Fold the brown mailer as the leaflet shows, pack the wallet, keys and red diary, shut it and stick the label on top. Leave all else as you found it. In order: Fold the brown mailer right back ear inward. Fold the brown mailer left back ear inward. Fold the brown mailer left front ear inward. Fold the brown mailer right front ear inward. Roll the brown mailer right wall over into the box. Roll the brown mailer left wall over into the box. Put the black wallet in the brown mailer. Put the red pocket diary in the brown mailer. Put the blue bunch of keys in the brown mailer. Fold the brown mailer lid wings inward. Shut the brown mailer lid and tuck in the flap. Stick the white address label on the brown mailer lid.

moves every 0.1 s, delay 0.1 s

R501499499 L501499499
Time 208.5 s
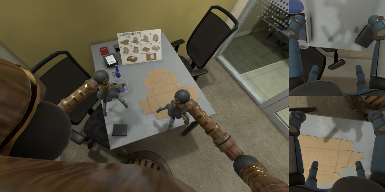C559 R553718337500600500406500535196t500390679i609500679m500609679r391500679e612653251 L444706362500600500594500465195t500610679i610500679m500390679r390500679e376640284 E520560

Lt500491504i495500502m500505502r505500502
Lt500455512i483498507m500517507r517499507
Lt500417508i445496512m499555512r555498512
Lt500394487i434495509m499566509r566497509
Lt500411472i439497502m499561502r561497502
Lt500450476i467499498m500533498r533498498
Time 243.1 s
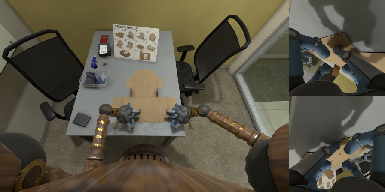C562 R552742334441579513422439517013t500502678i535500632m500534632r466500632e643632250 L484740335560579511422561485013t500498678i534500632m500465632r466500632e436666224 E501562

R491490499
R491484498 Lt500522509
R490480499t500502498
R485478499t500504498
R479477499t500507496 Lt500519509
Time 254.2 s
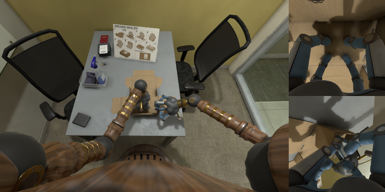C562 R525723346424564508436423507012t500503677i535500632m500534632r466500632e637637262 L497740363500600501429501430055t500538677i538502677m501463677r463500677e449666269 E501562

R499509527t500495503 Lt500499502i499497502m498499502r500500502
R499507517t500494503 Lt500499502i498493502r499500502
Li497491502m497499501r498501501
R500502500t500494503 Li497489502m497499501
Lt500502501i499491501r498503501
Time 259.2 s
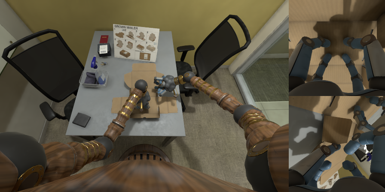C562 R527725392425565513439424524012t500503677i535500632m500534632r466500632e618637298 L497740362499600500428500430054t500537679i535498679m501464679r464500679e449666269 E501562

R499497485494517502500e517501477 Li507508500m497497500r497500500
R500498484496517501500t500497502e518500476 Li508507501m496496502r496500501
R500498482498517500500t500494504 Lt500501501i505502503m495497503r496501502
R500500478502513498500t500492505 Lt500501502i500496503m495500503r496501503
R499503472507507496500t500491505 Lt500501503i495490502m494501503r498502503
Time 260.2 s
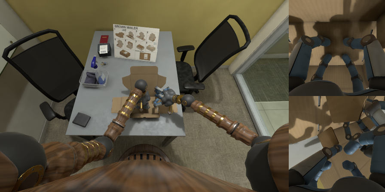C562 R527724372439563547450423539007t500507675i535500632m500534632r466500632e631642264 L497740362500600500428500431054t500537678i536498678m500463678r463499679e449666271 E501562

Rt500484508 Lt500503500i502499501m501495501r499501501
Rt500482510 Lt500503501i504502502m500496503r498502502
hold
R502500500t500481510 Lt500499501i502502501m499500501r499500501
R502490500t500481509 Lt500498502i503504502m499499502r498499502
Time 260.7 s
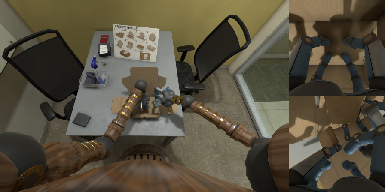C562 R526724372439563547450423539010t500505676i535500632m500534632r466500632e630643263 L497740362500600500428500430055t500538678i536498678m501463678r464501678e449666270 E501562

R504485509498497499500t500482508e507491513 Lt500497503i504505503m498499502r497499502
R506486522496492500500t500487506e508484534 Li505506504m497499503r496499503
R508489534495488501500t500490504e500486544 Li505504503
R509492542495486502500t500493503e489493546 Lt500499500i505503502m496499501r497500501
R509493545494485502500t500498501e483494551 Lt500500498i506501500m496499500r498500500
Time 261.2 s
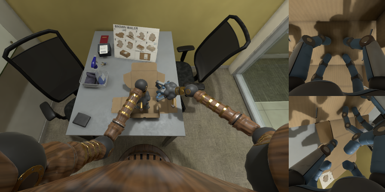C562 R529717382433565535446424536026t500489684i535500632m500534632r466500632e632639273 L497740362499600500428499430054t500537681i537502680m501463680r462500680e449666271 E501562

R508493544494485502500t500501499e480490556
R506491538496487502500t500510495e477491548 Li500498499m499499499r501500499
R503494521498493502500t500510495e483497526 Li499495500m499498500r501499500
R500498505t500509496 Lt500499499i499493500m498497500r502498499
R500499499 Lt500499500i499492501r503498500
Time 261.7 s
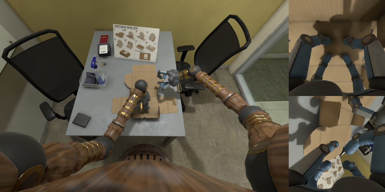C562 R533713398425564515442425531019t500496680i535500632m500534632r466500632e623635295 L497740361500600500428500430055t500537679i537501678m501463678r462500678e449666269 E501562

Li499492501m497497501
Lt500500501i500493502m497498502r504499501
Lt500502502i501495503m497500503r504500502
R499501501
R500502501 Lt500501500i503504500m500501500r500501500
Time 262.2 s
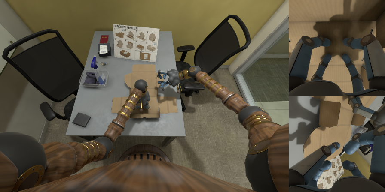C562 R533713398425564516442424531015t500500679i535500632m500534632r466500632e623635295 L497740362500600500428500431054t500537679i535498679m500463679r463500679e449666269 E501562

Lt500501499i505506499r499500499
Li506508499m500499499r498500498
Li507507500m499498499r497500499
Li505503501m499497500r497499500
R497505501501497499500 Lt500499501i504499502m499497501r499499501
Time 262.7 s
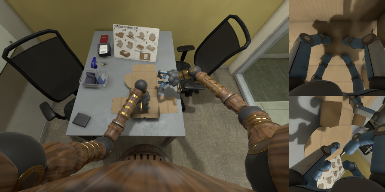C562 R533714398425564516442424531015t500500679i535500632m500534632r466500632e622635295 L497740362500600500428500430055t500537678i539504677m500463677r462500677e449666269 E501562

R494515504504491499500
R492522506506487499500 Li498496502m500501502r501500502
R491525506506486499500 Lt500501502i496493502m500502502r501501502
R492525506506486499500 Lt500502502i493490501m500504502r502501502
R492524506506487499500 Lt500502502i493488501r502501502
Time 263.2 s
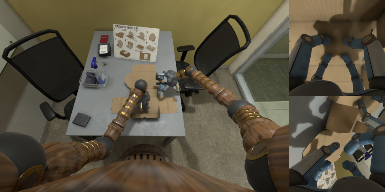C562 R530724401423564506437423512015t500500679i535500632m500534632r466500632e613636304 L497740362500600500428500430054t500537679i536500679m500463679r463500679e449666269 E501562

R494518504505490499500 Li497492501m499503502
R496508502 Li503499501m499501501r501499501
Lt500501500i509507501m498499500r501498500
Lt500499499i506509500m500498499r499498499
Lt500498498i508513499m499496498r499497498
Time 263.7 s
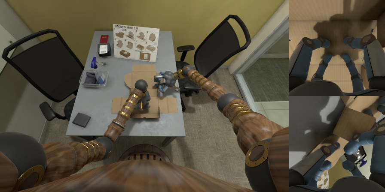C562 R528730402423564500436423500015t500500679i535500632m500534632r466500632e603636312 L497740362500600501429500430054t500538680i535496679m500464680r463501680e449666269 E501562

Lt500498498i508513498m499495498r498497497
Li509511499m498495499
R499498498 Lt500499501i508504502m498496501r499498500
R499498498 Lt500500503i502495504m498499503r500500503
Lt500501504i494488502m498506502r504502502
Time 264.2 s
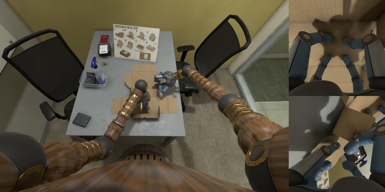C562 R528729402424564500436424501015t500500679i535500632m500534632r466500632e603636312 L497741361499600499428499430055t500536677i541509677m500461677r462498677e449666269 E501562

Lt500502501i497491502m500502502r501502502
Lt500503500i496487501m500503501r501503501
R499500498 Lt500504500i498491501m500501502r499503501
R499503490e505502495
R500505481e510505487 Li503496503m501497503r498501502
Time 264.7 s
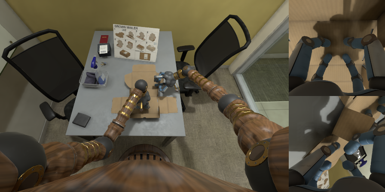C562 R528730401424564500436424501015t500500679i535500632m500534632r466500632e604636311 L497740362500600500428500430053t500538679i534496678m500465679r463501679e449666269 E501562

R500498480498505500500e517508478 Lt500501501i507501503m501494503r497500502
R500490483496510501500e521508473 Lt500499501i511505502m501492502r497499501
R499489486494513501500 Li504505500m500497500r499498500
R499491488493515501500 Lt500498500i507509500m500495499r498498500
R499493489492516501500 Li506510500m500494499
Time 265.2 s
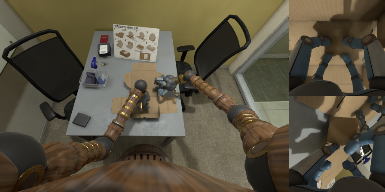C562 R528727393424564508437424516014t500501678i535500632m500534632r466500632e613639299 L497740362500600500428500430054t500537679i537498678m500464679r464500679e449666269 E501562

R499494488493517501500 Lt500499501i506509501m500494500r497499501
R499495486495518501500e515506471 Li505505502m500495502r496500502
R499496484496518501500 Lt500501502i503499503m500498503r496501502
R500497482497517501500t500497501 Lt500502502i500494503m500504502r495502503
R499497480499516500500 Lt500502500i498491501r499501501
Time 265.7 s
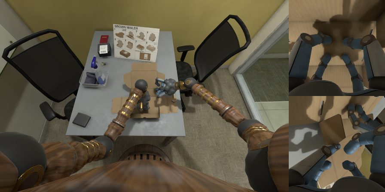C562 R528724387429565527449425542013t500502678i535500632m500534632r466500632e622643283 L497740362499600499428499430056t500536679i538506678m500461678r463499679e449666270 E501562

R499499475504511498500t500495502 Lt500502499i497487500m500504501r500501500
R498503470509506495500t500496503 Lt500502499i498487500m501504501
R498508467509503494500t500496502 Li500490500
R498510469508502495500t500494504 Lt500499500i503497501r501497501
R498508481505501496500t500492504 Lt500497500i506506501m501501500r501496501
